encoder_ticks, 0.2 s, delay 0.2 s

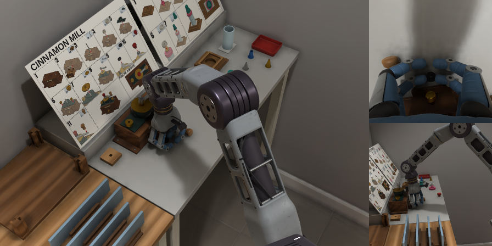R joints 24 35 94 -3 59 -103, 814 -240 1, -15 2 -99, 18 98 0, 11, tips 19 -15 129, 18 12 128, -18 16 130, -18 -16 130. Torso joints 314. Camera 252 534 1194, 36 -55 -75, -83 -55 1
2326,2450,3120,2019,2717,878,11,19,-15,129,18,12,128,-18,16,130,-18,-16,130,314

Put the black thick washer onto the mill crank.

2337,2396,3149,2023,2729,981,7,19,-13,129,18,11,128,-18,10,128,-18,-8,127,314
